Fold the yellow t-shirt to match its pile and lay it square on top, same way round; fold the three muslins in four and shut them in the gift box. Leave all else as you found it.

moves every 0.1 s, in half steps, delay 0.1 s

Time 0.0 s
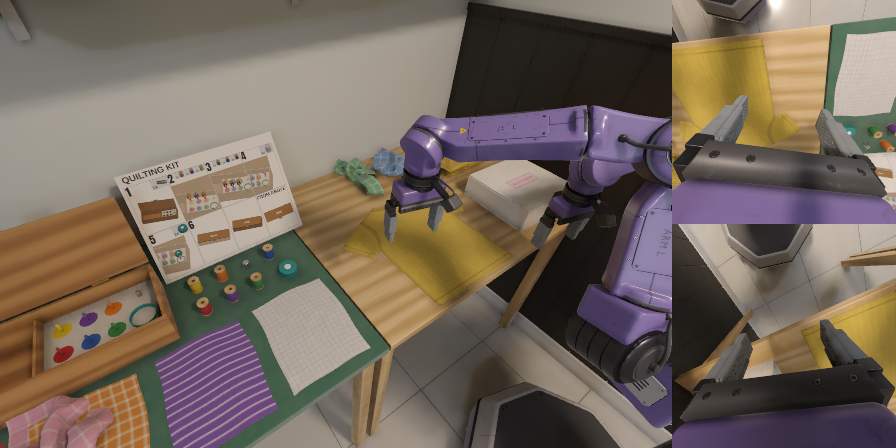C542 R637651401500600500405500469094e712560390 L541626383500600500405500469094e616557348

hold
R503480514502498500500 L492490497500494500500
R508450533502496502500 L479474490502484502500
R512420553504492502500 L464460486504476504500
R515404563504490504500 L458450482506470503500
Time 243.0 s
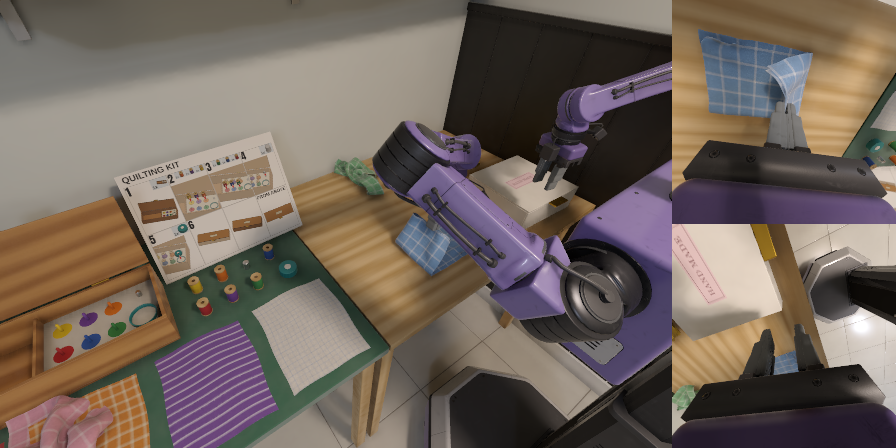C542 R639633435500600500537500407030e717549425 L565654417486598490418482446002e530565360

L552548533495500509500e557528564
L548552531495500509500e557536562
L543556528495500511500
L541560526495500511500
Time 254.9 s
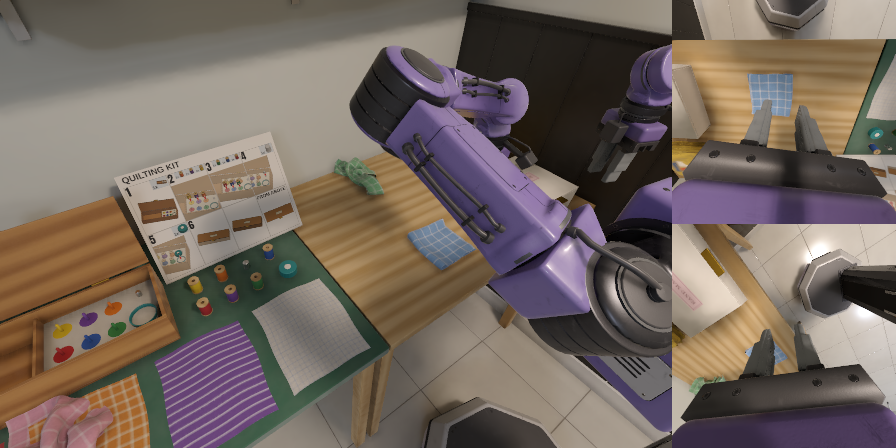C542 R643604404500600500521500402030e718520381 L574617400501600500409501459034e519537343

L502500500 B499500544
B500500534
L502500502 B500500524
R502500502 L502500502 B500500513
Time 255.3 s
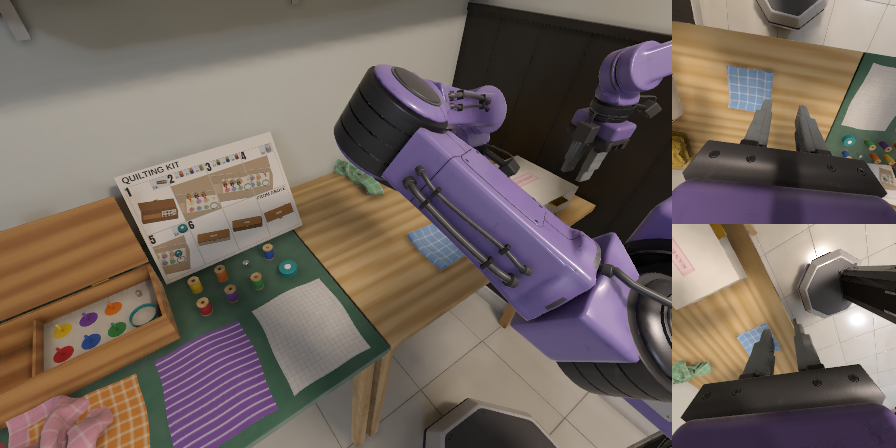C542 R630604405500600500534500406030e708520392 L563617392501600500415501447034e515537328

R504500502 L502500502500502500500
hold
hold
hold
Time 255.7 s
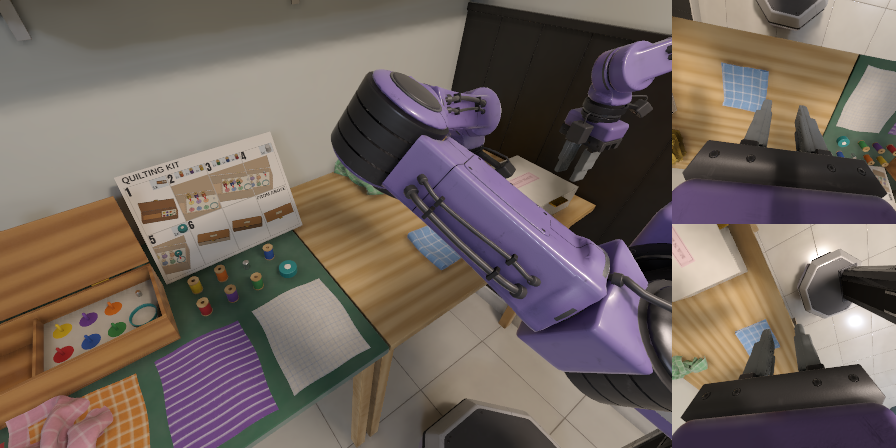C542 R628604405500600500536500407030e706520393 L561617391501600500416501446034e514537326

L500500500
hold
hold
hold
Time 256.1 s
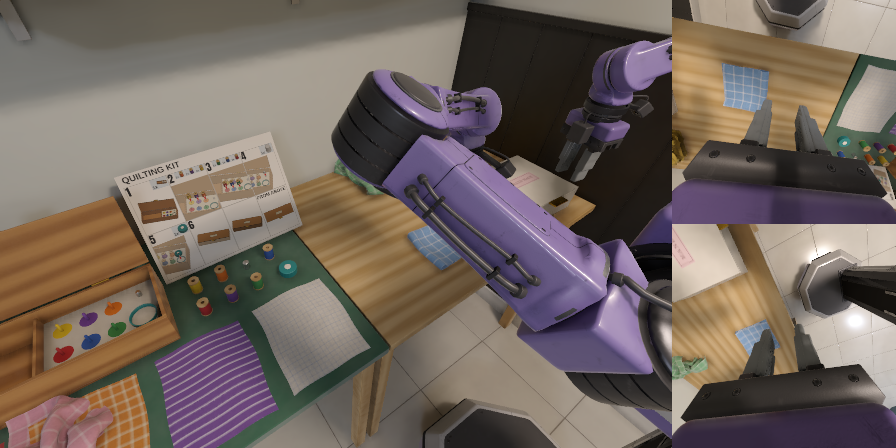C542 R628604405500600500536500407030e706520393 L561617391501600500416501446034e514537326

hold
R498506498498500500500
R494514497496500502500e494498503
R489526495493500507500e490498505
R487538495489502509500e485496508
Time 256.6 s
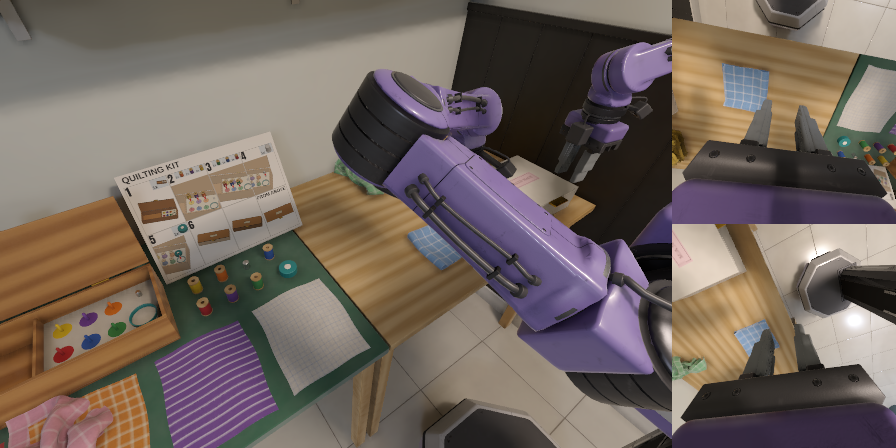C542 R628605405499600499536499407030e706520394 L561617391500600500416501446034e514537326

R483550494487502513500e481496510
R481562496486502516500e475496515
R479572496486504520500e470496517
R480580500486504522500e466496520
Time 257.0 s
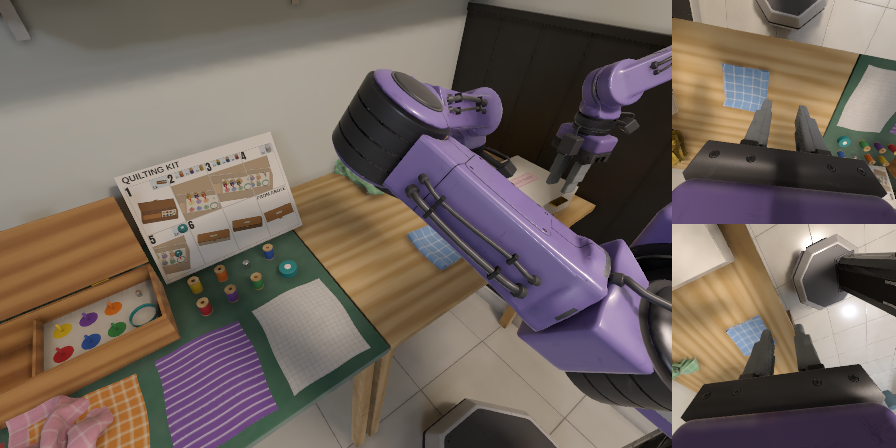C542 R625613404492599492535495407030e703519395 L561617391500600500416501446034e515537326

R482588504489506525500e460496522
R489592511493508527500e456498523
R496596519499508528500e452500525
R507598527507508527500e450502525
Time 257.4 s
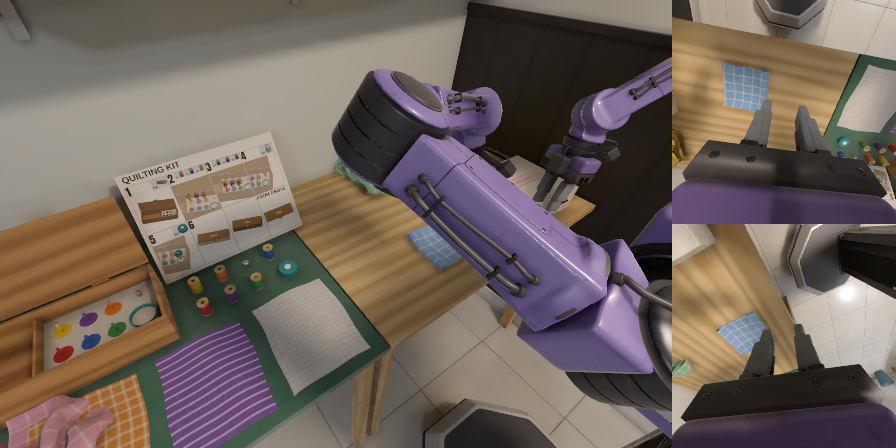C542 R622627404479597486533493406030e697519399 L561617391500600500416501446034e514537326

R518596536513510527500e446504526
R531594545521510524500e442506526
R546588553529510523500
R560578558534508518500e438512527
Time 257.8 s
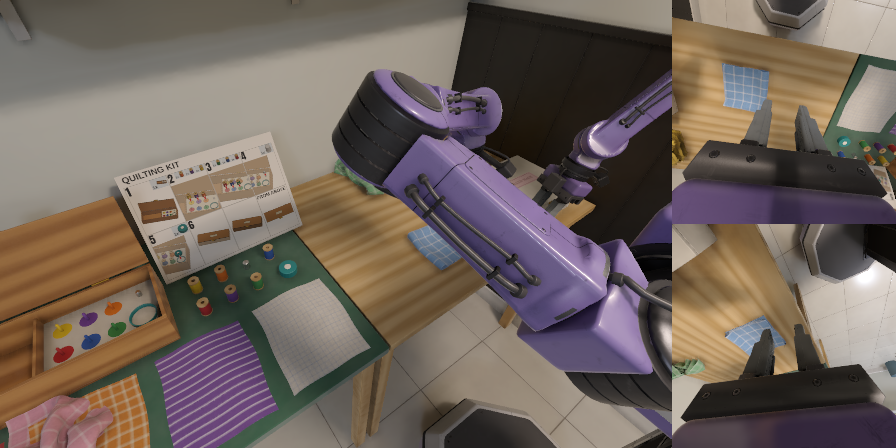C542 R625643410465594493528503404030e689520403 L561617391500600500416501446034e514537326

R573566563540506516500
R586554567545504509500
R596540570551502505500
R600526570552500500500e434520523
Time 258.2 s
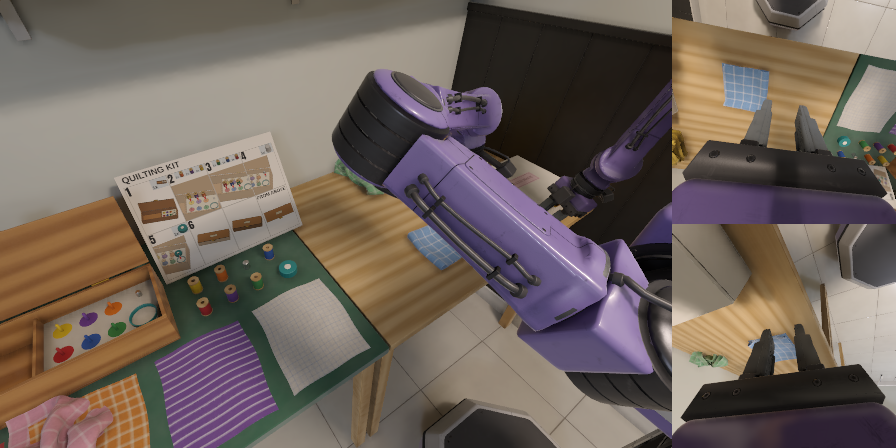C542 R636653420457590513524525406030e680522407 L561617391500600500416501446034e514537326

R602512566554498496500e438522521
R601498562551498492500e440524519
R597488558551496490500e446524518
R590478553547496489500e451524515
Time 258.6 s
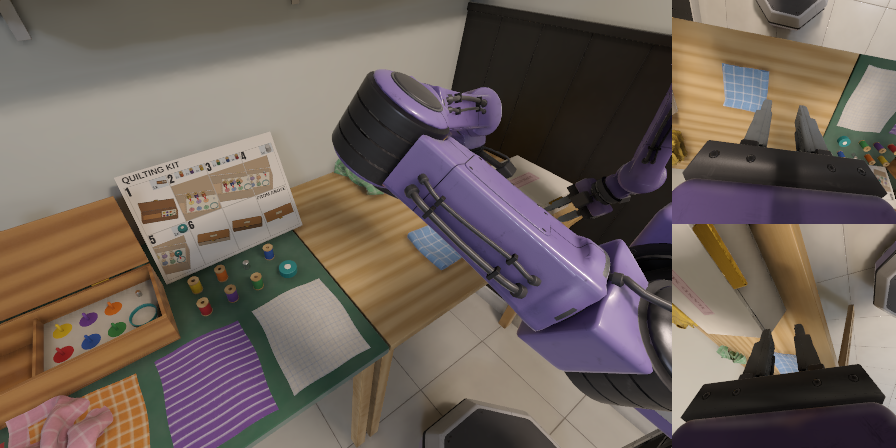C542 R652655430458583537526550417030e671526411 L561617391501600500416501446034e514537326

R582474548543496489500e457524515
R571470541539496488500e465522510
R558470532533496490500e471518509
R547472525527496491500e477516507
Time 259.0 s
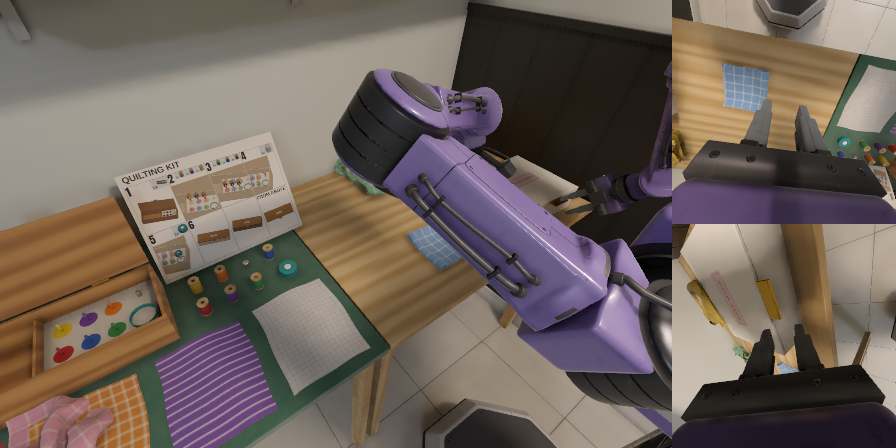C542 R664652437462575554531566431030e664529413 L561617391500600500416501446034e514537326

R534478518519498494500e483512506
R524486514513498495500e488508503
hold
hold
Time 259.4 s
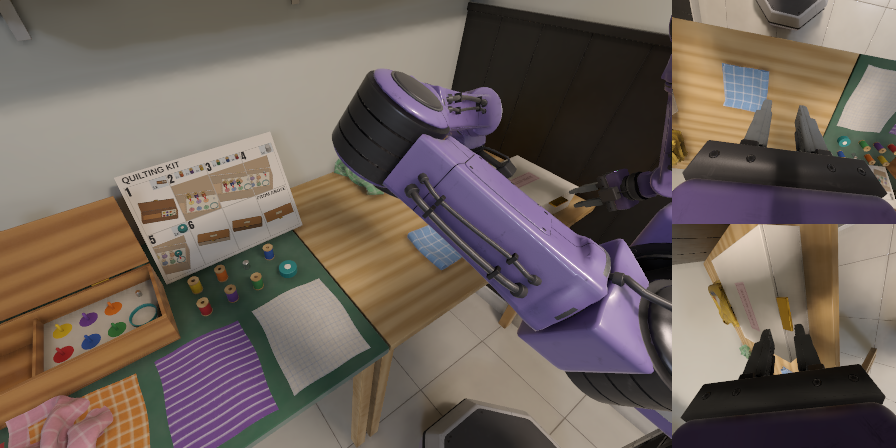C542 R670648440463570561535572439030e661531414 L561617391500600500416501446034e514537326

hold
hold
R496512515500500500512
R489524529
R484534538
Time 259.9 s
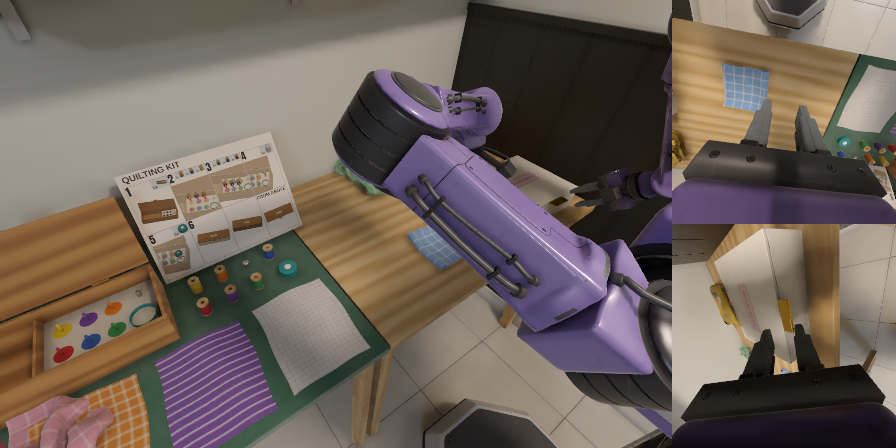C542 R670648441464570562535572440041e661532414 L561617391501600500416501446034e514537326

R482538538
R482536534
R483534530
R483530528
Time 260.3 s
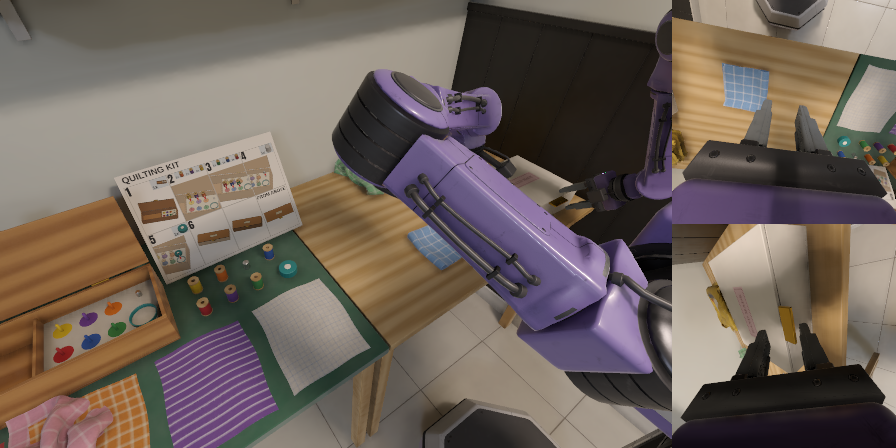C542 R668654447464570562535572440042e660536417 L561617391500600500416501446034e514537326

R484528524
R486522522
R490516517
R493508513
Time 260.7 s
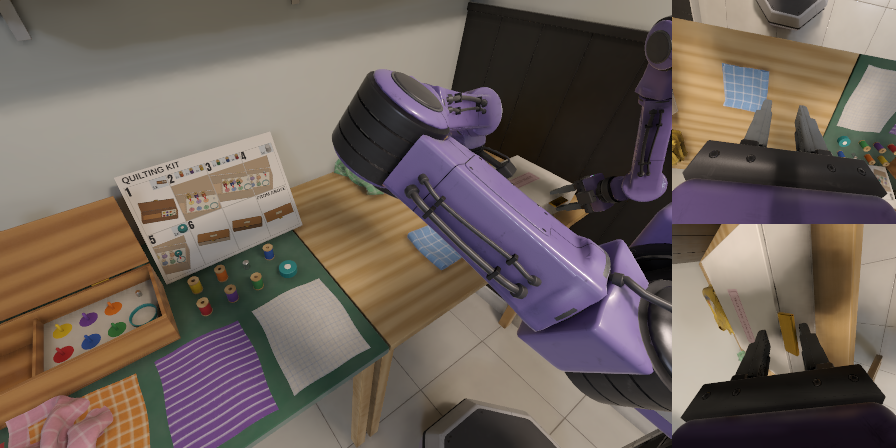C542 R665658451464569562535572440042e659541418 L561617391500600500416501446034e514537326

hold
hold
hold
hold
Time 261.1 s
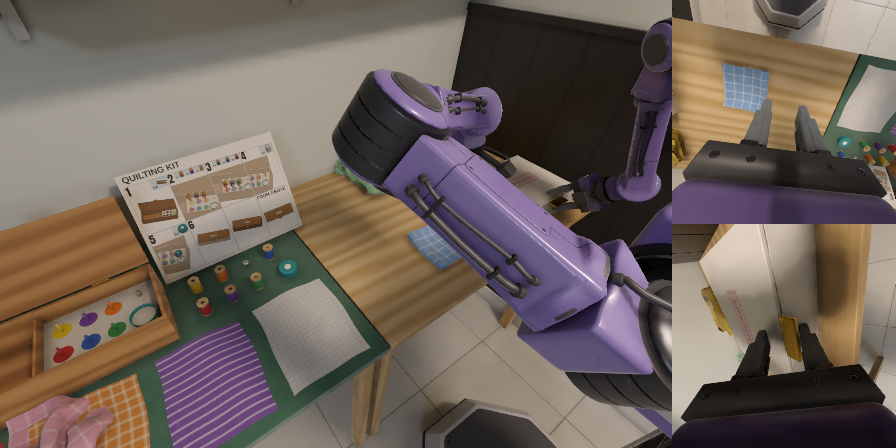C542 R664660453464570562535572440042e658541418 L561617391501600500416501446034e514537326

R498496502
R498492502
R498486504
R498484502
R498482502
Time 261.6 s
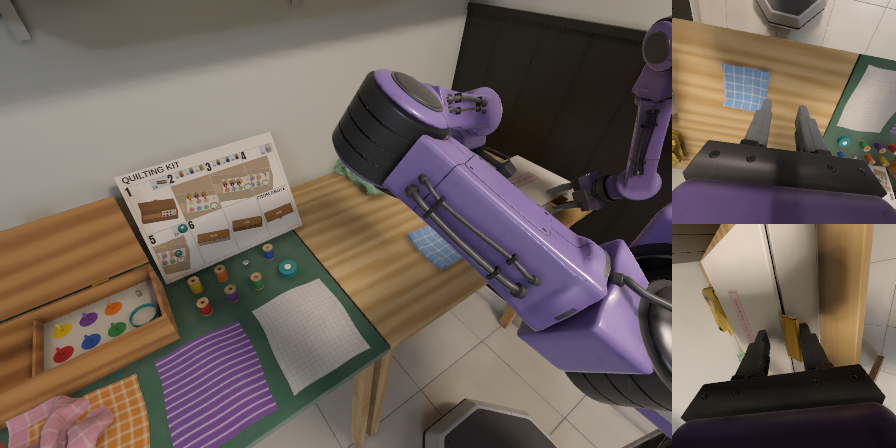C542 R664658453464570562535572440042e658540418 L561617391500600500416501446034e514537326

R498480502
R498476502
R500476502
R500480500
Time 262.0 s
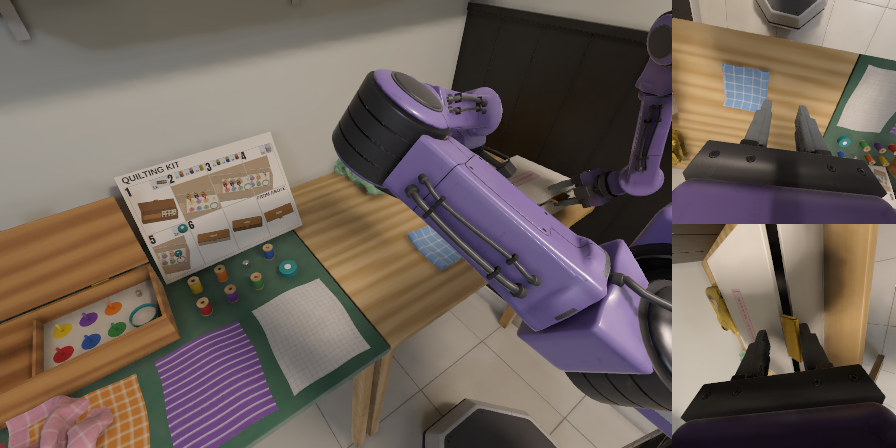C542 R664655453464570562535572440042e657538417 L561617391500600500416501446034e515537326

hold
hold
hold
hold
R498478502
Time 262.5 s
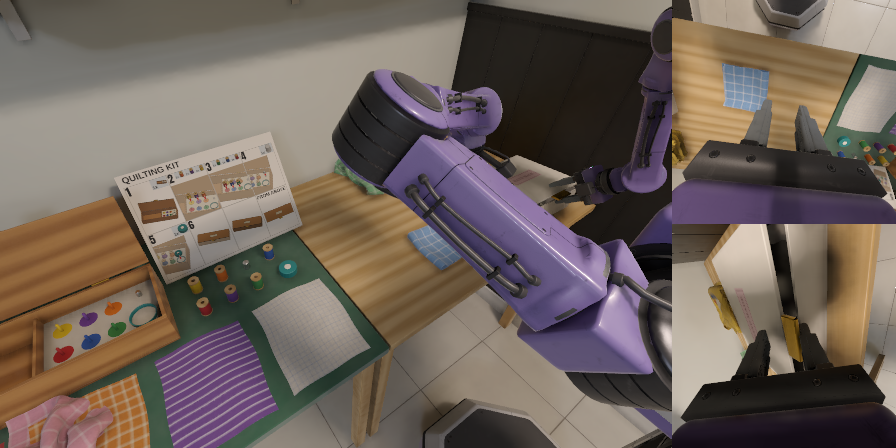C542 R664653453464570562535572440042e657535415 L561617391500600500416501446034e514537326

R497458506498500498500
R493436511496500498500e492434459
R491426513494500497500e488426447
R488422517494500497500e490424441
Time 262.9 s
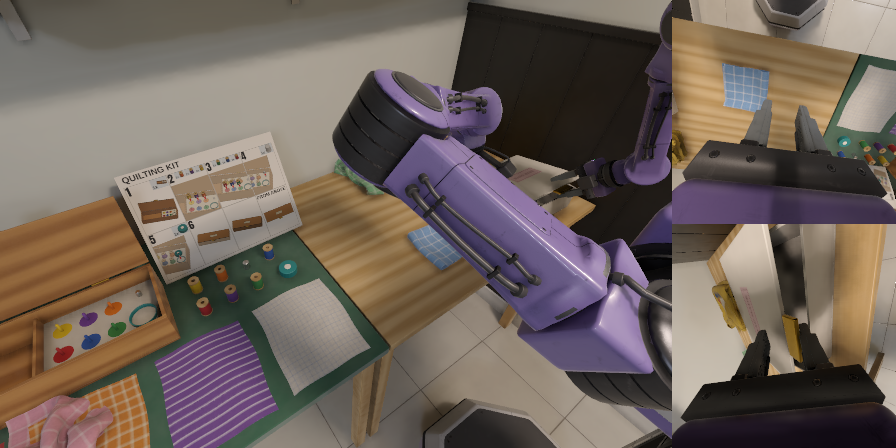C542 R663647454464571561536571439042e656531413 L561617391500600500416501446034e515537326

R488420521494500497500
R487422526494500497500
R485424530494502497500
R481426532496502496500
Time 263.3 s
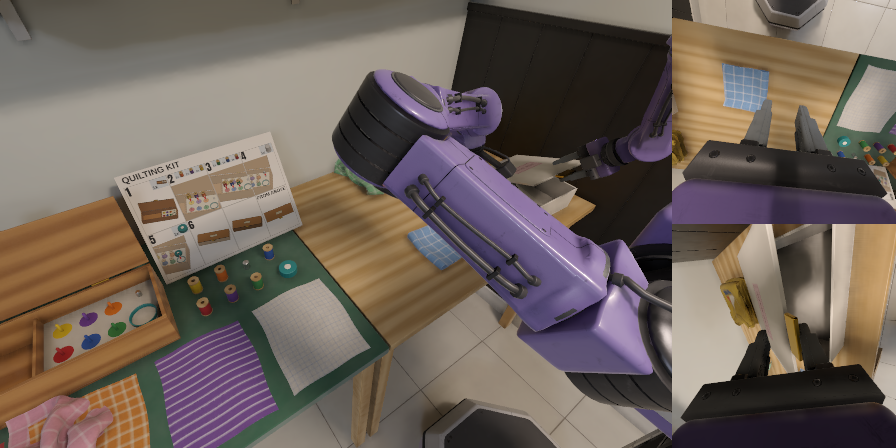C542 R661635457465574558537568437042e654519403 L561617391500600500416501446034e515537326

R480426536496500496500
R478428539496500496500
R476432543494500497500
R475436545494500497500
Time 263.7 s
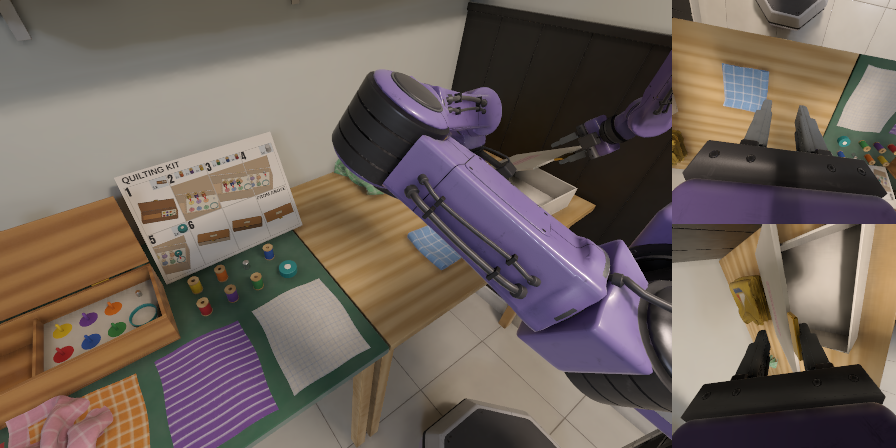C542 R658623463467576556538565434042e653512394 L561617391500600500416501446034e515537326

R471438549494500497500
R469440552494500497500
R468442554494500497500
R468446556496500496500
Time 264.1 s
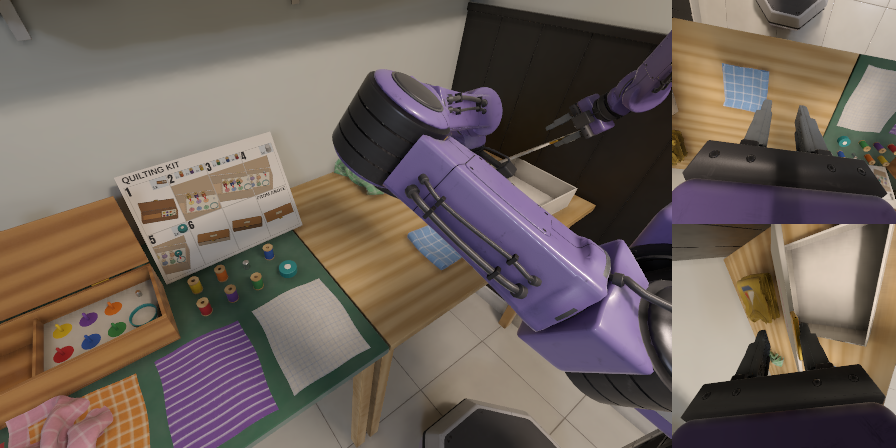C542 R653613471469579553540562432042e651508388 L561617391500600500416501446034e515537326

R466450558496500496500
R466454560494500497500
R464458562494500497500
R463462564494500497500
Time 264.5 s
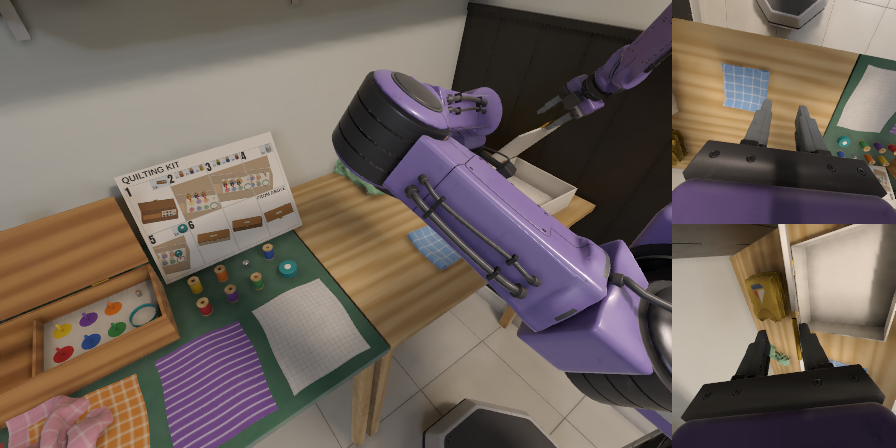C542 R649606480470581551541559430042e646510388 L561617391500600500416501446034e515537326

R461466565496500496500
R459470567496502496500
R459474567496500496500
R459478569494500497500
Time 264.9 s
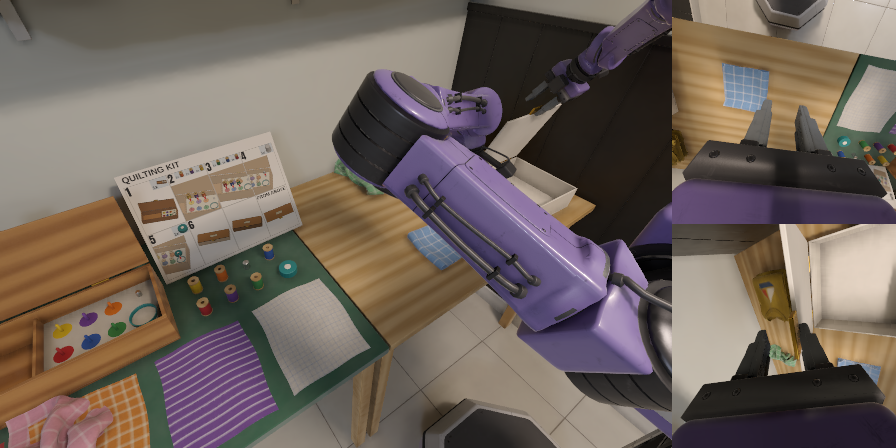C542 R642600490472583548542556428042e640515391 L561617391500600500416501446034e515537326

R459482571494500497500
R458488573494500497500
R458492573496500496500
R458496573496500496500
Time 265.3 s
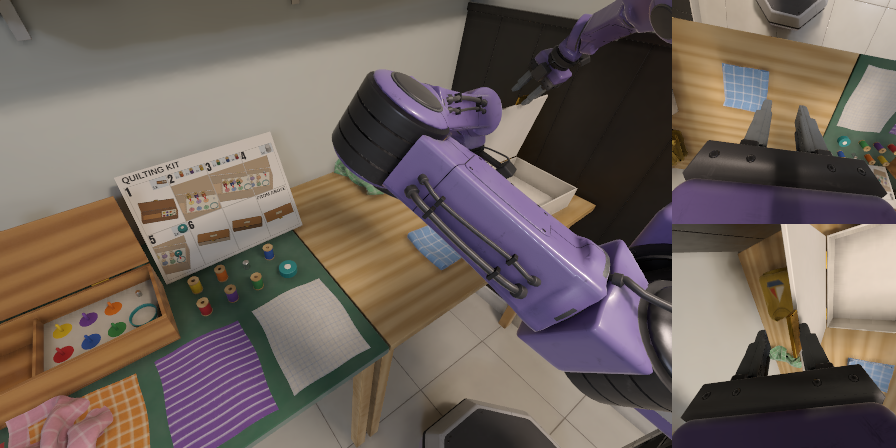C542 R635598503474586545543552426042e636525399 L561617391500600500416501446034e514537326

R459498567496500496500
R471500549
hold
hold
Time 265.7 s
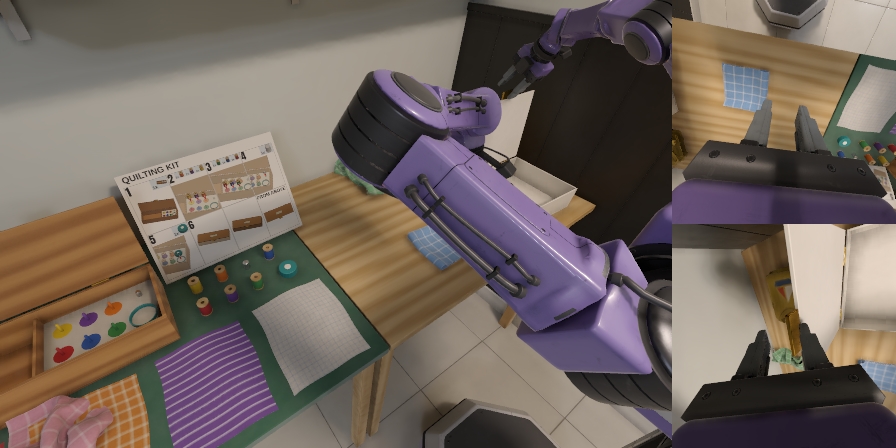C542 R630598511475587543544549425042e636532405 L561617391501600500416501446034e514537326

hold
hold
hold
hold
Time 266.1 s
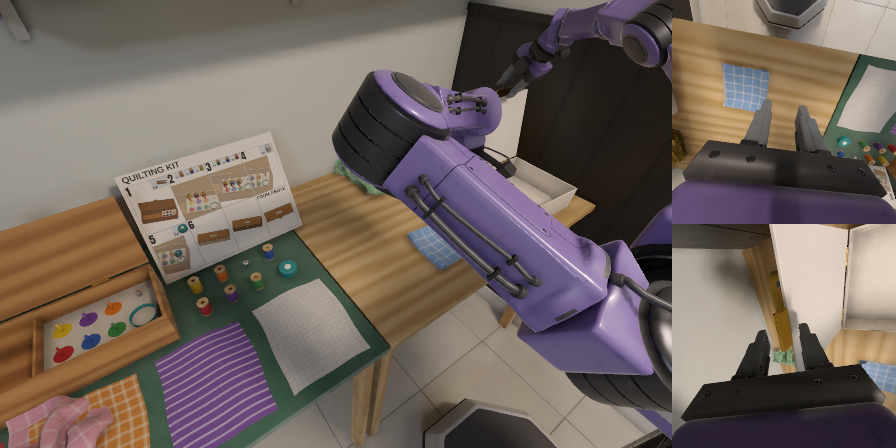C542 R630597511475587543544550425042e636534406 L561617391501600500416501446034e514537326

R509476475 L479500490
R518452446500498500500e495442454 L459500478
R519444412e488418425 L440500466
R510452386498494498500e480418410 L433498459
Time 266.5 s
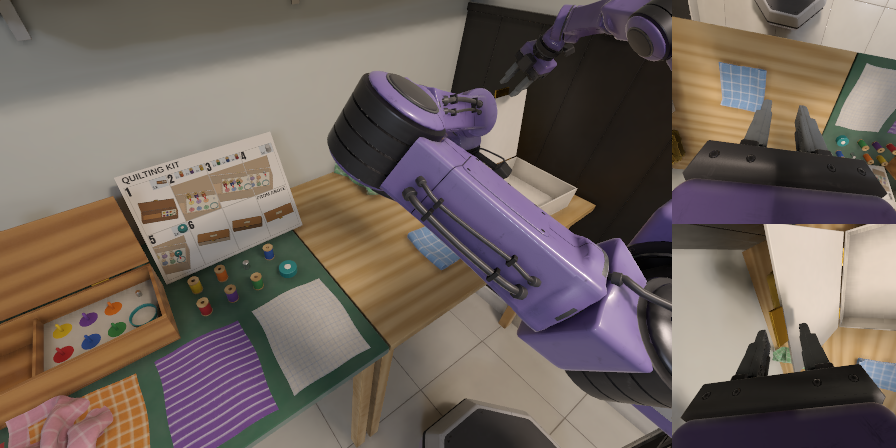C542 R631594508475587543544550425042e636530403 L558618390500600500416500446034e513537324

R499470373498494498500e477426400 L433498459
R488486373496492498500e489428399 L432500463
R480498384496492498500e508432407 L434502465
R472506392496490498500e515442416 L434500465
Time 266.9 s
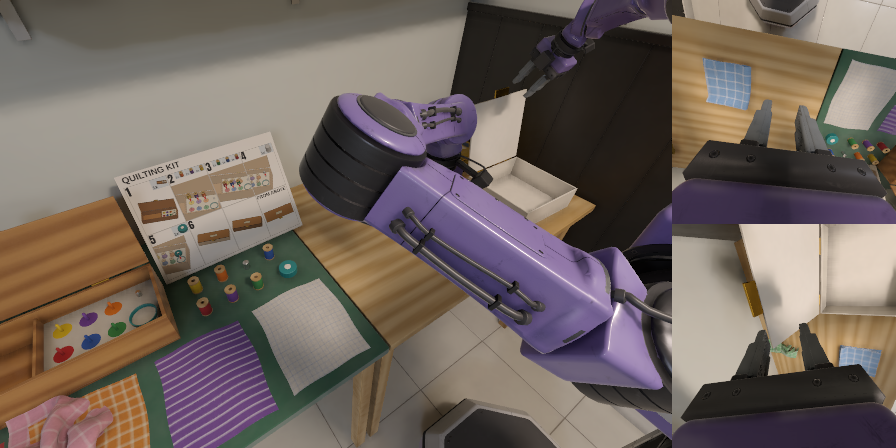C542 R631589489474587542547549427042e633518389 L547617384501600501416501446034e507538315

R465514399496488496500e512456428 L436500465
R458522404496486496500e513464436 L434500463
R450532411496486496500e513470448 L432500463
R443544416496486498500e518474460 L432500465498498502500
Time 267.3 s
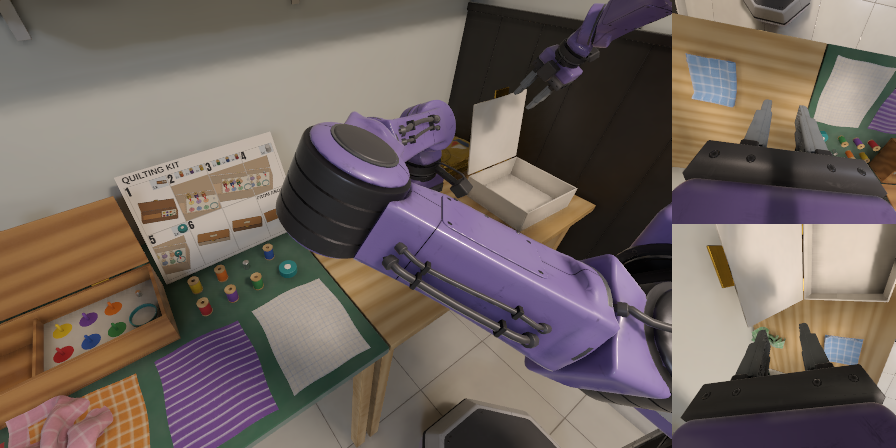C542 R626591473472588539552548429042e635510376 L537617378501600501416501446034e503540306

R436554424496486498500e519480474 L434500465
R432558433496486498500e519486486 L438500466
R449544453e512492495 L455500475
L474500485500500500500
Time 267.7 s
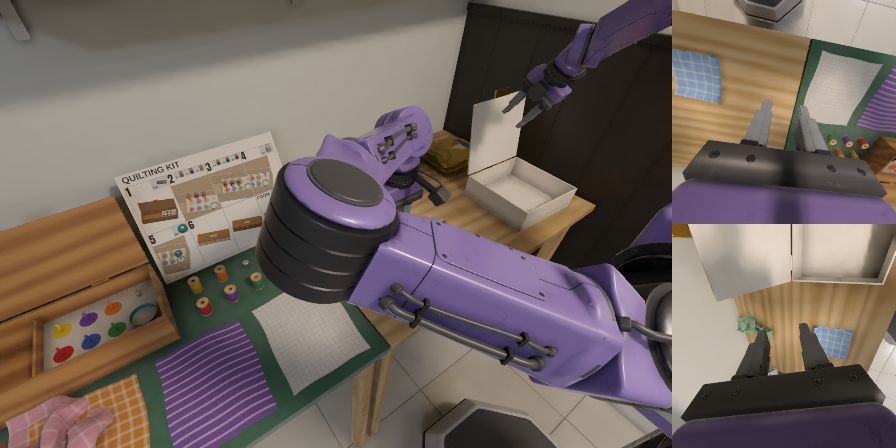C542 R616599461471589535557546432042e638506371 L527617373500600500416500446034e499543297

R489508489
L498500500
hold
hold
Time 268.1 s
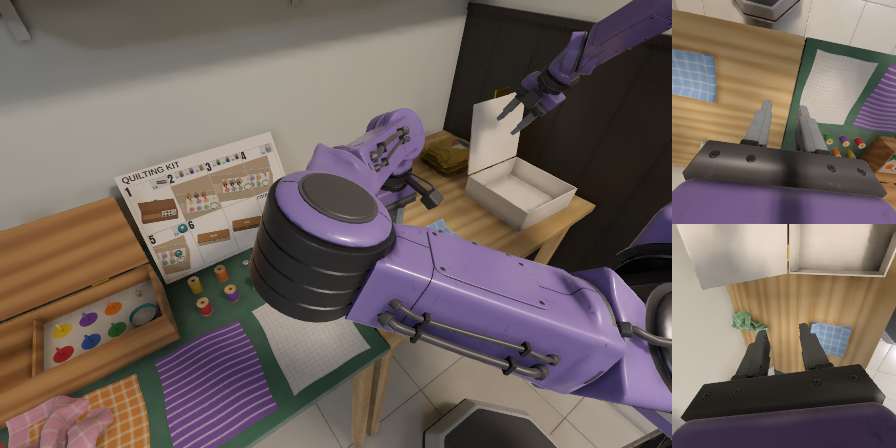C542 R613601459470589534558545433042e638506371 L524617371500600500416500445034e499544293

R498502500
R486504503502502504500
R469512511503506508500
R444520520505512513500
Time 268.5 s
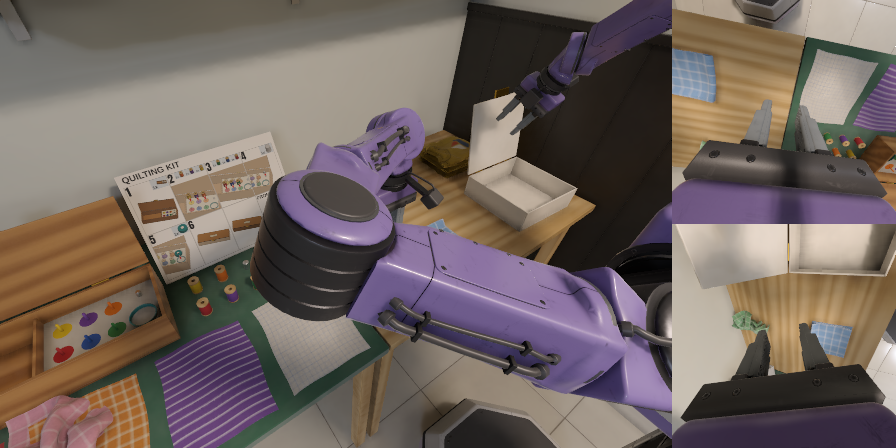C542 R612601459470589535558546433042e638506371 L524617371500600500416500445034e499544294

R418532527506518519500
R395544529507526525500e478528543
R376556527503536532500e477536553
R368568522500548538500
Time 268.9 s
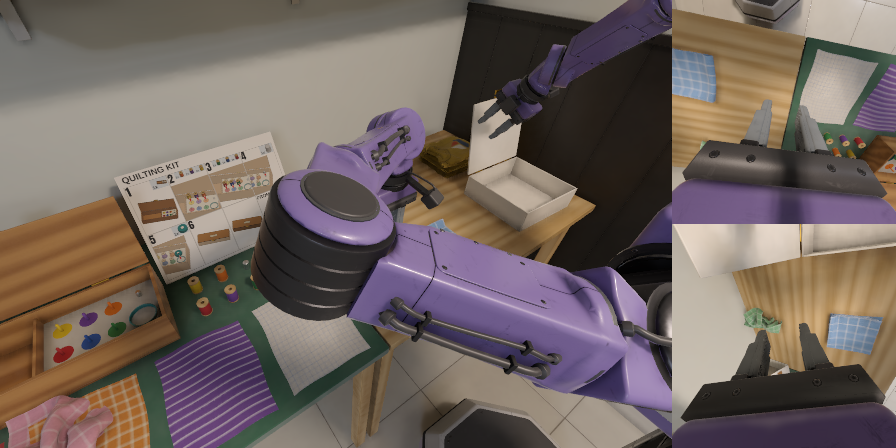C542 R600607463465584540546553429042e635509375 L524617371500600500416500445034e499544294

R367582512494558541500
R375594497488570539500e471562565
R387608478478580537500e473568567
R405620454467588534500e475574567
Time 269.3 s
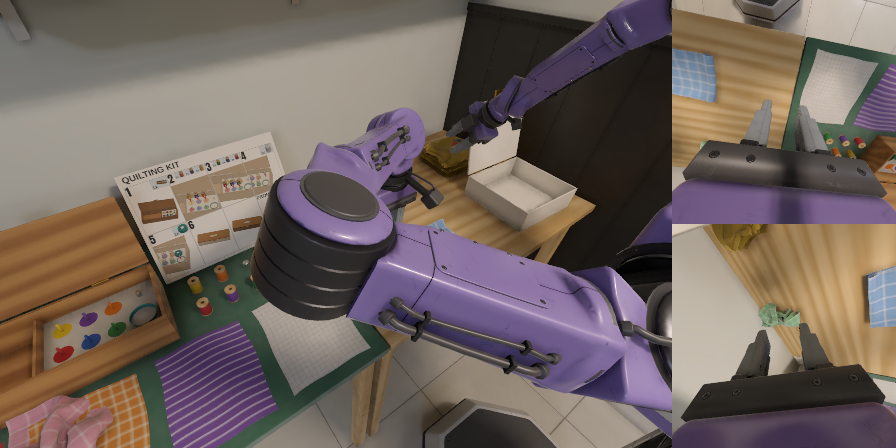C542 R579619465462578549510557418042e630517384 L524617371500600500416500445034e499544294

R424630430457594527500e477580565
R445634403448594518500e472584553
R461632379443592508500e475584545
R473622360438586501500
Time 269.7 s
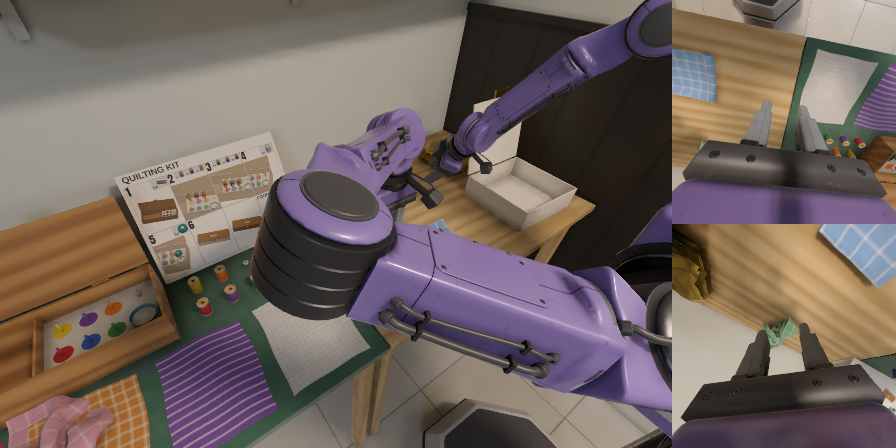C542 R567642452478586545455532417042e625532396 L524617371500600500416500445034e499544294

R482606349435578495500
R488586348435568491500
R491566358441556490500
R493546378449544489500
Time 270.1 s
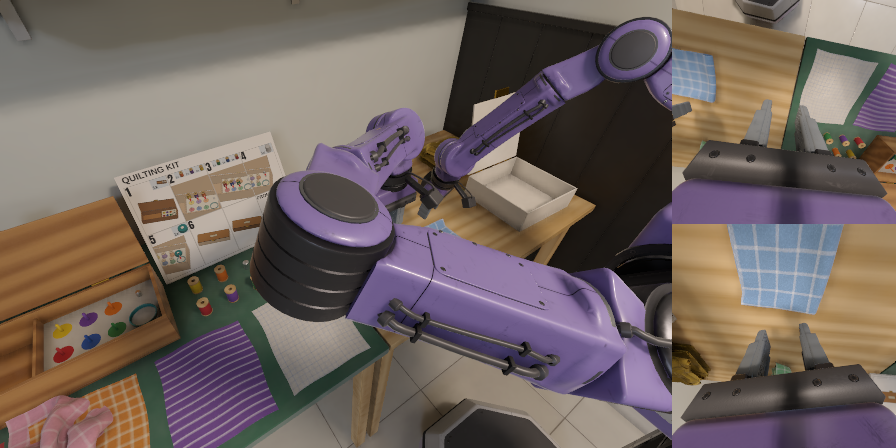C542 R564657429494598519425508434042e623543401 L524617371500600500416500445034e499544294

R494530404459532492500
R495516434471520493500
hold
hold
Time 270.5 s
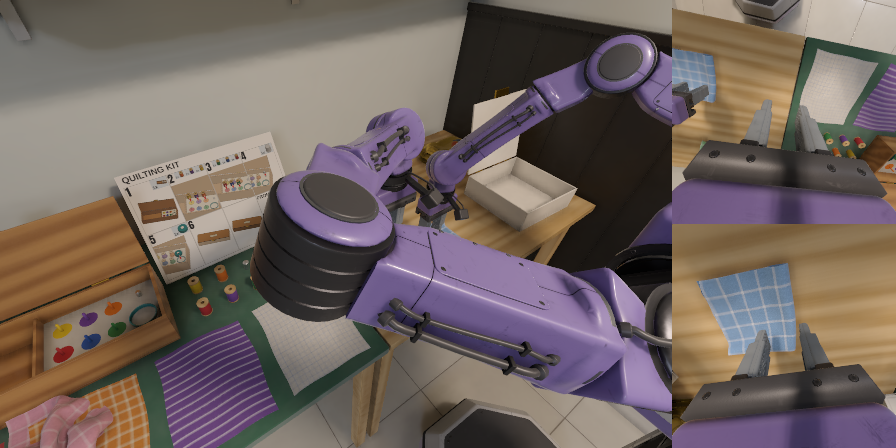C542 R563661417500600502417501445042e622547402 L524617371500600500416500445034e499544294

R500500496498502500500
hold
hold
hold
R495524494502500496500e490522497
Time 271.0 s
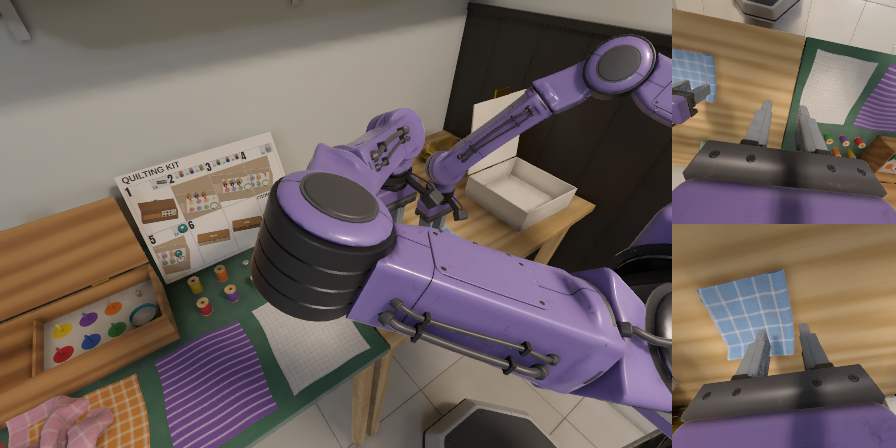C542 R563661416500600500416500446042e622548403 L524617371500600500416500445034e499544294

R491548489503500494500
R486570483505500491500
R485572488507500491500
R487566489
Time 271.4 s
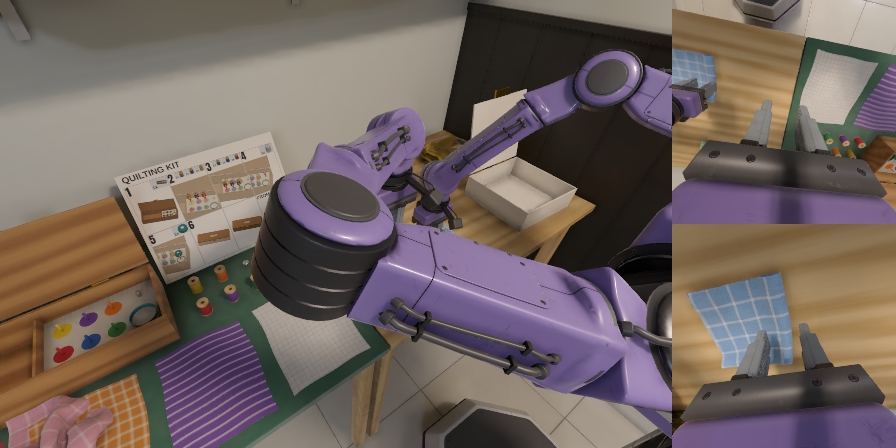C542 R562668415503600502416504446042e619553401 L524617371500600500416500445034e499544294

R491554495
R496540496
R500526500
hold
